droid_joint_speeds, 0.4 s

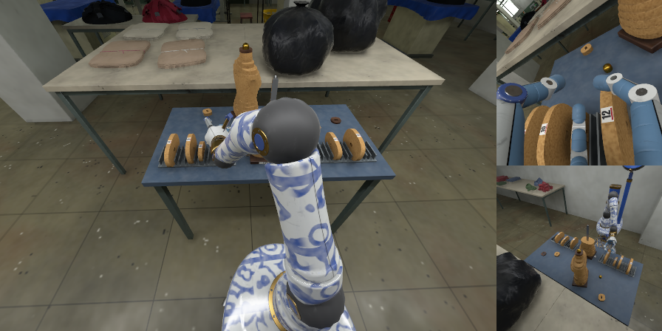R joints -19 26 6 118 23 -41 138, 662 206 165, 95 16 -26, -16 -46 -87, 39, tips 0 -27 147, 23 14 147, -24 14 147. Torso joints 342. Base. Head -7 49. Camera 18 142 644, 66 -8 -75, -12 -99 0

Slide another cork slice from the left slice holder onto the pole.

[0.03, 0.22, -0.02, -0.63, -0.52, 1.12, -0.36, 0.73, 0.000, 0.000, 0.000, 0.000, 0.000, 0.000, 0.000, 0.000, 0.000, 0.000, 0.000, 0.000, 0.000, 0.00, 0.00]
